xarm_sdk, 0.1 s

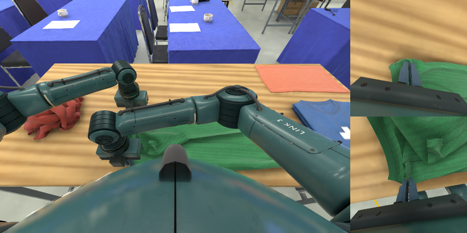R 278 156 845, 0 0 -100, 1 -100 0, 4. L 478 162 847, -1 1 -100, -1 -100 -1, 5. Base. Head 0 52. Camera 104 0 1315, 62 0 -79, 0 -100 0
right.set_servo_cartesian([278.0, 155.6, 844.9, -180.0, 0.0, 0.6])
right.set_gripper_position(33)
left.set_servo_cartesian([478.1, 161.6, 847.1, -179.1, 0.3, -0.6])
left.set_gripper_position(36)
base.move(0.0, 0.0, 0.0)
head.move(0.0, 52.0)

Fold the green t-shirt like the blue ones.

right.set_servo_cartesian([279.3, 146.2, 867.6, -179.0, 0.0, 0.6])
right.set_gripper_position(28)
left.set_servo_cartesian([479.1, 152.7, 871.1, -177.9, 0.3, -0.5])
left.set_gripper_position(15)
base.move(0.0, 0.1, 0.0)
head.move(0.1, 52.0)
